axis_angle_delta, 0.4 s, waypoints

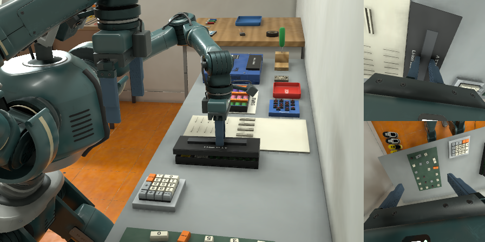R 319 -265 327, 0 0 -100, 0 100 0, 110. L 410 172 58, 2 -5 -100, 1 -100 5, 23. Base. Camera 564 -907 577, -21 89 -39, 98 22 -4

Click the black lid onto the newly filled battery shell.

right position: 0.0 0.0 0.0
left position: 0.6 -0.6 -0.6; rotation: 0.97 0.26 -0.01 1.6; gripper: 0.0
base: 0.0 0.0 0.0
